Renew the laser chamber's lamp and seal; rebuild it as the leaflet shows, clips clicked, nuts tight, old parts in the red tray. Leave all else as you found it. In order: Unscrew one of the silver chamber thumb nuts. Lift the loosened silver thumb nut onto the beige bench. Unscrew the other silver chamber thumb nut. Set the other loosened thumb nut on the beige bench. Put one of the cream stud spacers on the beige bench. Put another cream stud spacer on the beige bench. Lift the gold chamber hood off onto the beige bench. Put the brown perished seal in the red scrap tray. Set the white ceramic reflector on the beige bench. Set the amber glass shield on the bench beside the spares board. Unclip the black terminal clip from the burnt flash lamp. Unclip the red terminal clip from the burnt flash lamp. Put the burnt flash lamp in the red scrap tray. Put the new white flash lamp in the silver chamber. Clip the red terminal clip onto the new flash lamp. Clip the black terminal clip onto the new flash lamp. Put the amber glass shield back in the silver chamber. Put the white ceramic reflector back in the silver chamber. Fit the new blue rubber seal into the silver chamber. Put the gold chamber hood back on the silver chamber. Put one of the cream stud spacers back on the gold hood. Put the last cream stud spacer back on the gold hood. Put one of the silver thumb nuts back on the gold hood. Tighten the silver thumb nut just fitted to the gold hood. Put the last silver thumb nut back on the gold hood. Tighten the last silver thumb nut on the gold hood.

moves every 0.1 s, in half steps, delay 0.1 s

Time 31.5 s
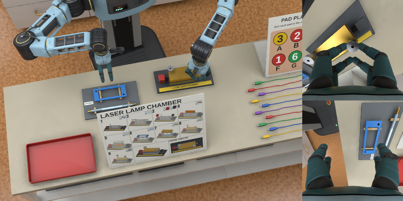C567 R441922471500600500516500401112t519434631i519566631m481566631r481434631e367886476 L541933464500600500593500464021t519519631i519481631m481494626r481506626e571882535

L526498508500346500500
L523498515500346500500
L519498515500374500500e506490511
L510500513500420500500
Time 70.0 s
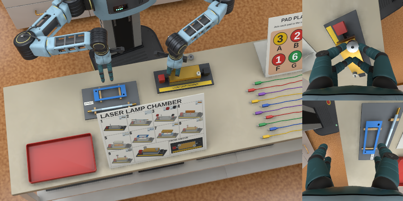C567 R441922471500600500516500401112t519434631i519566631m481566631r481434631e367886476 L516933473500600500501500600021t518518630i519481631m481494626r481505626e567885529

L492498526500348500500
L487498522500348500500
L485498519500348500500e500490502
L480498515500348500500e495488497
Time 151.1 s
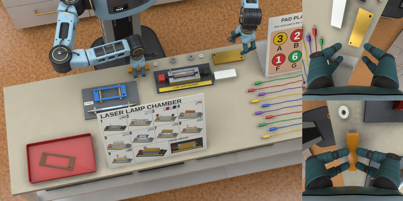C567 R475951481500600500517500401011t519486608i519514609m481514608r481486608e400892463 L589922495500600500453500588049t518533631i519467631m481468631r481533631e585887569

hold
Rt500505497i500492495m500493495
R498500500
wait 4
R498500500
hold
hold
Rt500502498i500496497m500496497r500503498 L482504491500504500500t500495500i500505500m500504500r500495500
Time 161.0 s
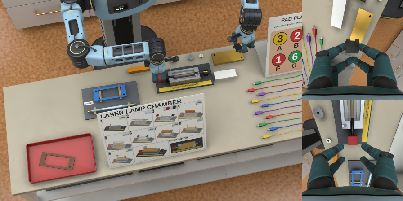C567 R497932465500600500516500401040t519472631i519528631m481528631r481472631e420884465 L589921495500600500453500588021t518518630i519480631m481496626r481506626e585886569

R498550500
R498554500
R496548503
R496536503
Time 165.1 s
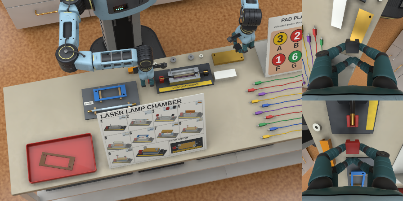C567 R484945463500600500517500401023t519481630i519520631m481506626r481494626e408890463 L589921495500600500453500588021t518518630i519481631m481496626r481506626e585886569

R496536501
R496522503
R496514501
hold
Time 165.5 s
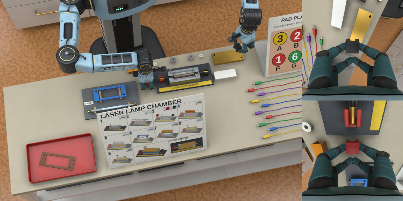C567 R484951463499600500517500401023t519481630i519520631m481506626r481494626e407892463 L589921495500600500453500588021t518518630i519481631m481496626r481506626e585886569

hold
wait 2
Rt500508498i500487496m500495498r500505498
Rt500501500i500501500m500501500r500501500
Rt500498500i500502500m500502500r500498500
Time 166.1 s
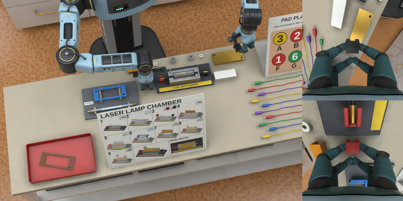C567 R484952463499600500517500401024t519480631i519520631m481506626r481494626e407893463 L589921495500600500453500588021t518518630i519481631m481496626r481506626e585886569

Rt500496500i500504500m500504500r500496500
R498498500t500491500i500507500m500512502r500487502
Rt500492500m500515503r500484503
Rt500496500i500504500m500515504r500485504
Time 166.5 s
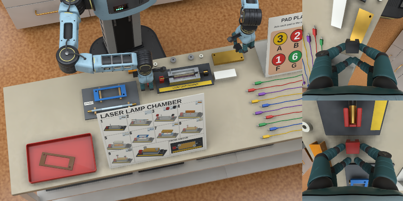C567 R484952463499600500517500401039t519472631i519527631m481516628r481483628e407893463 L589921495500600500453500588021t518518630i519481631m481496626r481506626e585886569

R498498502i500501500m500510503r500490503
R498496502t500501500m500506502r500494502
R498492502m500504501r500496501
R498480500
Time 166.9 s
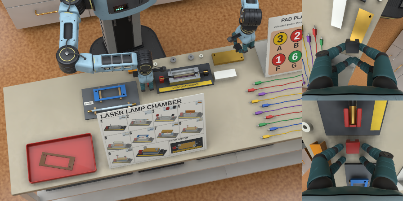C567 R484951463499600500517500401040t519472631i519528631m481526631r481474631e407892463 L589921495500600500453500588021t518518630i519481631m481496626r481506626e585886569

R498464500
R498438500
R500410502
R515396506
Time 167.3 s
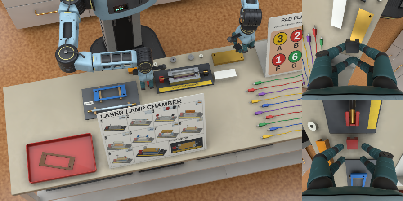C567 R484943463500600500517500401040t519472631i519528631m481528631r481472631e407889463 L589921495500600500453500588021t518518630i519481631m481496626r481506626e585886569

R542400509
R567424512500502500500
R581452513
R573478515
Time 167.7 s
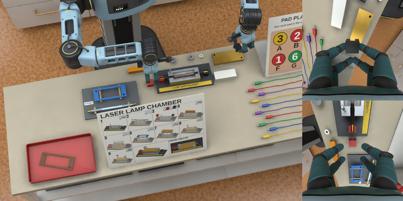C567 R491930464499600500517500401040t519472631i519528631m481528631r481472631e413884464 L589921495500600500453500588021t518518630i519481631m481496626r481506626e585886569

R556490511
R536496508
R519498505
R509500503
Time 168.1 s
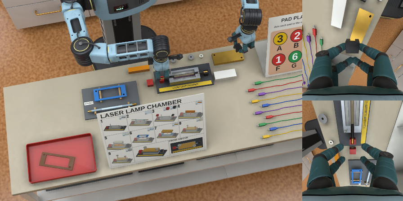C567 R501928466499600500516500401040t519472631i519528631m481528631r481472631e424882466 L589921495500600500453500588021t518518630i519481631m481496626r481506626e585886568

hold
hold
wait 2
Lt501472486i499545468
hold
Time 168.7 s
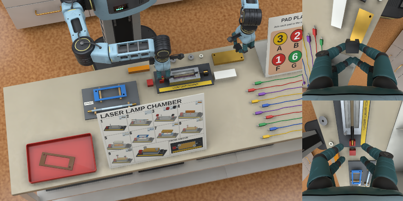C567 R502928466500600500516500401040t519472631i519528631m481528631r481472631e425882467 L589921495500600500453500588021t518518630i519481631m481496626r481506626e585886569

hold
R498512502t500511500i500489500m500489500r500511500
R498528502t500507498i500488497m500488497r500512497
R498554502t500503500i500496500m500496500r500504500
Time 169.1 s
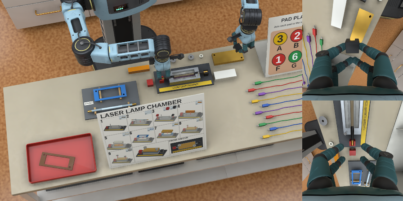C567 R502928466500600500516500401036t519475631i519526631m481526631r481474631e425882467 L589921495500600500453500588021t519518630i519481631m481496626r481506626e585886569

R496570501t500501500i500497499m500497499r500503499
R496570501t500513496i500481493m500481493r500519493
R496558501t500503501i500497501m500498501r500502501
R498542502t500503500i500495499m500495499r500505499
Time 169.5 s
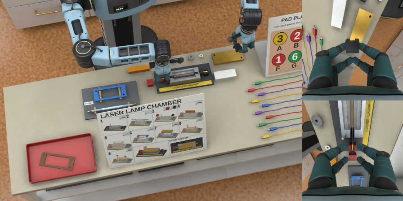C567 R502938466499600500516500401017t519482630i519515629m481515629r481485629e425887466 L589921495500600500453500588021t519518630i519481631m481496626r481506626e585886569

R498528502t500512495i500483492m500483492r500517492
R498518502t500499501i500505502m500505502r500495502
R496510501
Ri500515506
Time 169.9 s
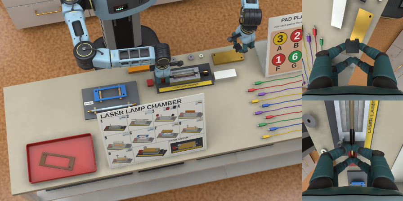C567 R502944466500600500516500401000t519491628i519505626m481507627r481493627e425889466 L589921495500600500453500588021t519518630i519481631m481496626r481506626e585886569

Ri500511503
Ri500503501
hold
hold
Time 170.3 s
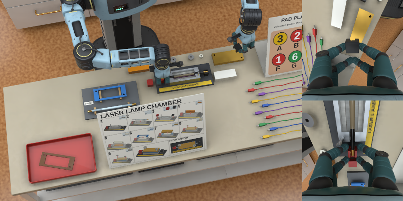C567 R502945466500600500516500401019t519484631i519518632m481516631r481483631e425890466 L589921495500600500453500588021t519518630i519481631m481496626r481506626e585886569

Ri500499500
Rt500505500i500494500m500495500r500505500
hold
Rt500505500i500494500m500495500r500505500
Rt500505500i500494500m500495500r500505500
Rt500505500i500494500m500495500r500505500
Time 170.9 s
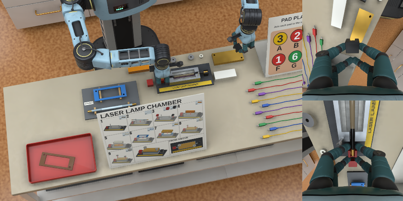C567 R502945466500600500516500401008t519489631i519512632m481512631r481488631e425890466 L589921495500600500453500588021t519518630i519481631m481496626r481506626e585886569

Rt500500499i500499499m500495500r500505500
Rt500499499m500495500r500505500
Rt500507497i500488495m500493496r500507496
Rt500514495i500479491m500485492r500515492
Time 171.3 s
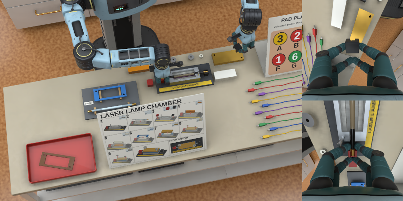C567 R502945466500600500516500401007t519489631i519512632m481507631r481493631e425890466 L589921495500600500453500588021t519518630i519481631m481496626r481506626e585886569

Rt500518492i500474486m500478486r500522486
Rm500479488r500521488
Ri500474486m500480488r500520488
R498496500
R498478500
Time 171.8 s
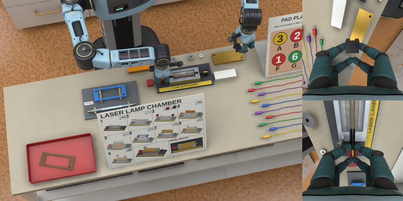C567 R502945466500600500516500401003t519491631i519510631m481505630r481495630e425890466 L589921495500600500453500588021t519518630i519481631m481496626r481506626e585886569

R498456500
R498422500 Lt499472487i501545467
R494400503502504500500 Li501545467
R476400502500518500500 Li501545468
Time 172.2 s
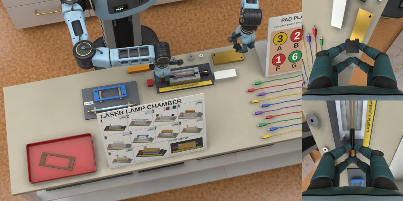C567 R502939466500600500516500401003t519491631i519510631m481505630r481495630e425887466 L589921495500600500453500588021t519518630i519481631m481496626r481506626e585886569

R452418502500536500500 Li501545468
R413448500500558500500e423470490 Li501544468
R382470499502574500500 Li501544468
R360488500502584500500 Li501544468
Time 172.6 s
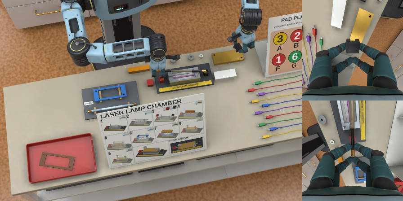C567 R496925466500600499500499400003t519491631i519510631m481505630r481495630e419881466 L589921495500600500453500588021t518519630i519481630m481496626r481506626e585886569

R350498502502588502500 Li501544468
R348502502502588502500 Li501544468
R348502500502588502500 Li501544468
R350502500502590502500 Li501544468
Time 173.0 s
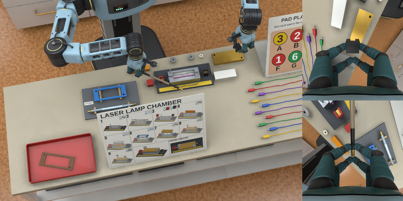C567 R473923466501600499454500411003t519491631i519510631m481505630r481495630e396880465 L589921495500600500453500588021t518519630i519481630m481496626r481506626e585886569

R350502500502590502500 Li501544468
R350504502502590502500 Li501544468
R350504500503590504500 Li501544468
R352502487503590504500 Li501544468
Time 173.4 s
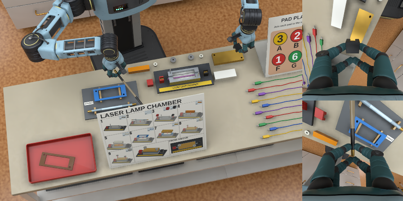C567 R449924465502600500417501444003t519491631i519510631m481505630r481495630e373883473 L589921495500600500453500588021t518519630i519481630m481496626r481506626e585886569

R359500466501590504500 Li501544468
R382498434500590502500 Li501544468
R409496403500590502500e471504531 Li501544468
R442492378500588502500 Li501544468
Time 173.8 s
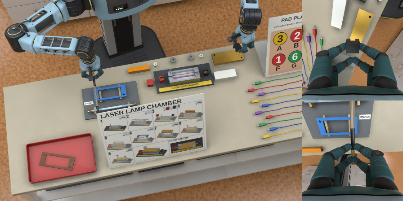C567 R426923461501600500400501492003t519491631i519510631m481505630r481495630e356887486 L589921495500600500453500588021t518519630i519481630m481496626r481506626e585886568

R466490362500590502500 Li501544468
R483490357498590500500 Li501544468
R489492354496590499500 Li501544468
R491490356493588497500 Li501544468
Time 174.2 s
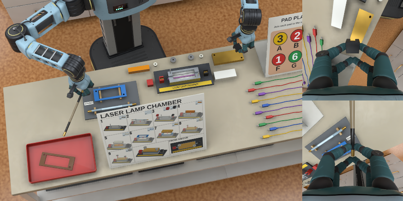C567 R419922440501600501409500541003t519491631i519510631m481505630r481495630e358885484 L589921494500600500453500588021t518519630i519481630m481496626r481506626e585886568

R491490356491588495500 Li501544468
R491490356489590496500 Li501544468
R491492356489590496500 Li501544468
R491498356489590498500 Li501544468
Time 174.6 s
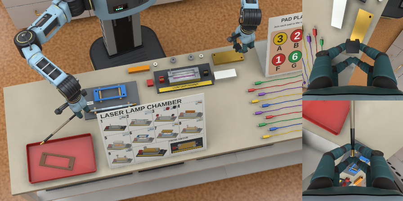C567 R417920416503600498440503580003t519491631i519510631m481505630r481495630e369884475 L589921495500600500453500588021t518519630i519481630m481496626r481506626e585886569

R492508364490588500500 Li501544468
R493532394492576501500 Li501544468
R496558428492560503500 Li501544468
R496592462494538503500 Li501544468
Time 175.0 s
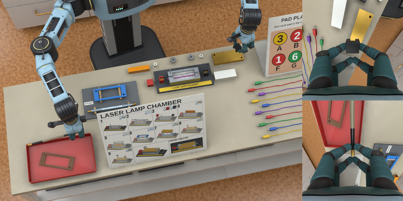C567 R416921393502600494484506599003t519491631i519510631m481505630r481495630e388882467 L589921494500600500453500588021t518519630i519481630m481496626r481506626e585886569

R497616484 Li501544468
R497622496 Li501544468
R498610500 Li501544468
R498582502 Li501544468
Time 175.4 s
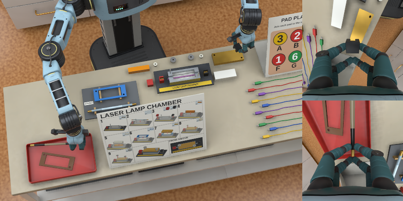C567 R416937388500600492500508600003t519491631i519510631m481505630r481495630e391888465 L589921495500600500453500588021t518519630i519481630m481496626r481506626e585886569

R498554502 Li501544468
R499532504 Li501544468
R499518504 Li502544468
Li502544468
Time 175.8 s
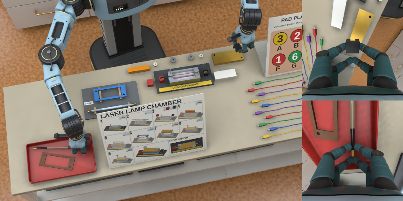C567 R416949388500600492501508600003t519491631i519510631m481505630r481495630e390893465 L589921495500600500453500588021t518519630i519481630m481496626r481506626e585886569

Li502544468
R498500502 Li502544468
Li502544468
Li502544468
Li502544468
Li502544468
Li502544468
Li502544468
Li502544468
R501498504 Li502544468
Li502544468
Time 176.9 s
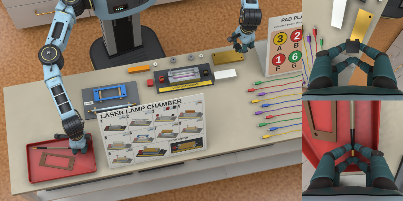C567 R416950388500600491500509600003t519491631i519510631m481505630r481495630e390894465 L589921495500600500453500588021t518519630i519481630m481496626r481506626e585886569

Li502544468
Li502544468
Li502544468
Li502544468
Li502544468
Rt500508497i500486494m500490495r500510495 Li502544468
R500496502t500501500i500501500m500501500r500501500 Li502544468
Rt500498500i500502500m500502500r500498500 Li502544468
Rt500496500i500504500m500504500r500496500 Li502544468
Rt500493500i500505499m500507500r500492500 Li502544468
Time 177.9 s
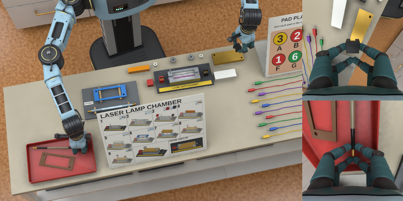C567 R416950388500600491501509600007t519490631i519513632m481507630r481493630e390894465 L589921495500600500453500588021t518519630i519481630m481496626r481506626e585886569

Ri500504499m500507500 Li502544468
Rt500497500r500494501 Li502544468
Ri500500499m500503501 Li502544468
R499496504 Li502544468
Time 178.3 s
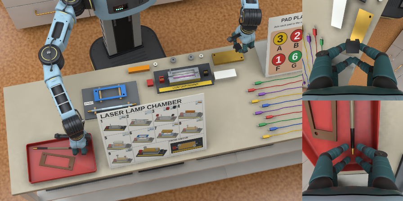C567 R416950388500600491500509600017t519483631i519517631m481514630r481486631e390894465 L589921495500600500453500588021t518519630i519481630m481496626r481506626e585886569

R499492504i500499500 Li502544467
R498482502m500501500r500499500 Li502544467
R498466502 Li502544468
R499446506500486500500e500472502 Li502544468
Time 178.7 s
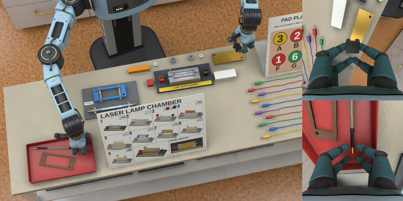C567 R416948388500600491500509600016t519483631i519516631m481516631r481484631e389893465 L589921495500600500453500588021t518519630i519481630m481496626r481506626e585886569

R501426516500460500500 Lt500471486i502544468
R502422540500424500500 Li502544468
R508432574502392500500 Li502544468
R513450603504370501500 Li502544468
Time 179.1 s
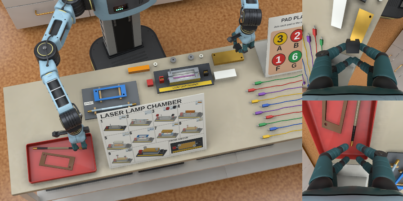C567 R417937392502600491475509596016t519483631i519516631m481516631r481484631e387888466 L589921495500600500453500588021t518519630i519481630m481496626r481506626e585886569

R516462623507360505500 Li502544468
R517472633507356507500 Li502544468
R518474637508356509500 Li502544468
R520478639506356509500 Li502544468
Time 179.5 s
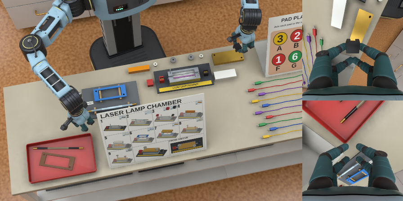C567 R419931411504600496414505551016t519483631i519516631m481516631r481484631e372887473 L589921495500600500453500588021t518519630i519481630m481496626r481506626e585886569

R520478639506356509500 Li502544468
R530484623503356508500e469498523 Li502544468
R544494600503354506500e495494505 Li502544468
R571510564503354504500e525492482 Li502544468
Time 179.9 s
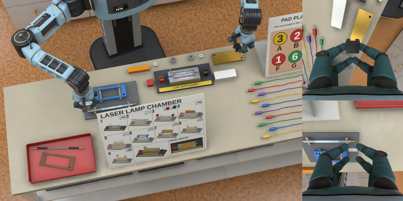C567 R423928432500600498404500473016t519483631i519516631m481516631r481484631e364887479 L589921495500600500453500588021t518519630i519481630m481496626r481506626e585886568

R595528525502354502500 Li502544468
R603536496502356500500 Li502544468
R594536483502356500500 Li502544468
R574528480502368500500 Li502544468
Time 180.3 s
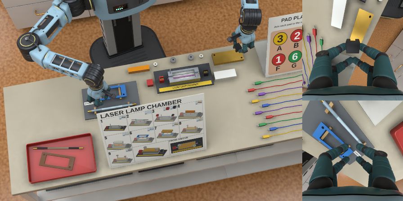C567 R438932436499600500455499411016t519483631i519516631m481516631r481484631e370886474 L589921494500600500453500588021t518519630i519481630m481496626r481506626e585886568

R550520486500390498500 Li502544468
R531512491500424498500 Li502544468
R517506495500458498500 Li502544468
R508504497 Li502544468
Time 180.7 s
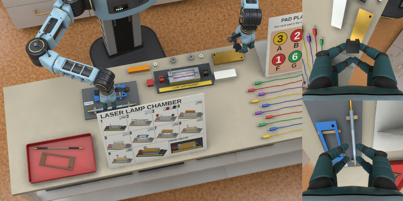C567 R447935434500600500513500401016t519483631i519516631m481516631r481484631e379888469 L589921495500600500453500588021t518519630i519481630m481496626r481506626e585886569

Li502544468
Li502544468
Li502544468
Li502544468
Li502544468
Li502544468
Li502544468
Li502544468
Li502544468
R498502502t500499500i500502500m500502500r500498500 Li502544468
R498514502 Li502544468
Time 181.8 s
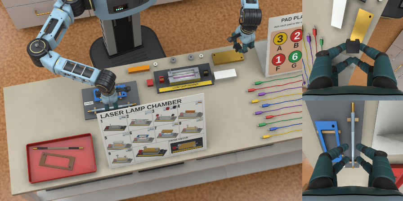C567 R447936433500600500517500401016t519483631i519516631m481516631r481484631e380888469 L589921495500600500453500588021t518519630i519481630m481496626r481506626e585886569

R496532501498502500500t500499500i500502500 Li502544468
R496548501 Li502544468
R496554501 Li502544468
R496548503 Li502544468
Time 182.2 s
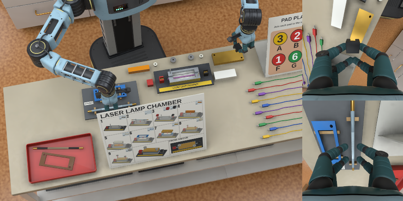C567 R447941433500600500516500401019t519482631i519518631m481518631r481482631e379891469 L589921495500600500453500588021t518519630i519481630m481496626r481506626e585886569

R498534502 Li502544468
R498522502 Li502544468
R498512500 Li502544468
Li502544468
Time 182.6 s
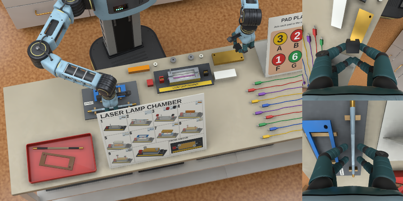C567 R447947433500600500516500401019t519482631i519518631m481518631r481482631e379892469 L589921495500600500453500588021t518519630i519481630m481496626r481506626e585886569

Li502544468
R498500502 Li502544468
Li502544468
Li502544468
Li502544468
Li502544468
Li502544468
Li502544468
Li502544468
Rt500506500i500495500m500495500r500505500 Li502544468
Li502544468
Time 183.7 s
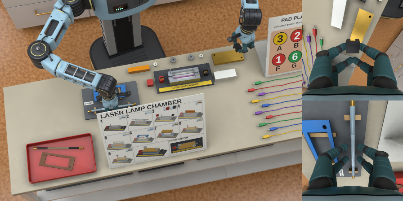C567 R447948433500600500516500401019t519482631i519518631m481518631r481482631e379893469 L589921495500600500453500588021t518519630i519481630m481496626r481506626e585886569

Rt500506500i500495500m500495500r500505500 Li502544468
Rt500506500i500495500m500495500r500505500 Li502544468
Rt500506500i500495500m500495500r500505500 Li502544468
Rt500504500i500495500m500495500r500505500 Li502544468
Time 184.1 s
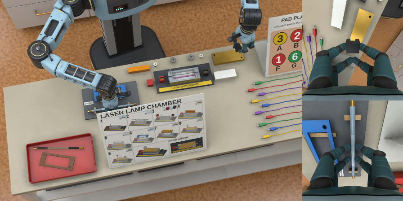C567 R447948433500600500516500401007t519490631i519512631m481513631r481488631e379893469 L589921495500600500453500588021t518519630i519481630m481496626r481506626e585886569

Rt500500499i500500499m500499500r500505500 Li502544468
Rt500504499i500497499m500497499r500502499 Li502544468
Rt500510496i500488495m500488495r500510495 Li502544468
Rt500515493i500479490m500479490r500518490 Li502544468
Rt500518491i500475487m500474486r500523487 Li502544468
Rt500517491 Li502544468
